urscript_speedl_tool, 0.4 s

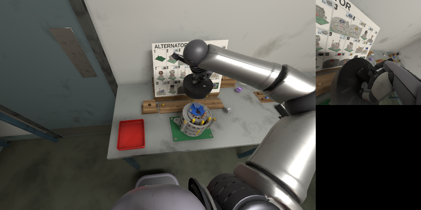R 181 357 381, 0 100 0, 83 0 56, 11, tips 14 23 91, 14 55 92, 5 37 52, -9 36 47. Base. Head -6 54. Camera 615, 0 81 58, 100 0 0

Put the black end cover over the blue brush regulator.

speedl(in_tool([-0.157, -0.079, 0.006, -0.01, 0.01, 0.88]), a=5)
rq_move(255)
set_thumb([0.000, 0.000, 0.000])
set_index([0.000, 0.000, 0.000])
set_middle([0.000, 0.000, 0.000])
set_ring([0.000, 0.000, 0.000])
set_base([0.000, 0.000, 0.000])
set_head([0.00, 0.00])
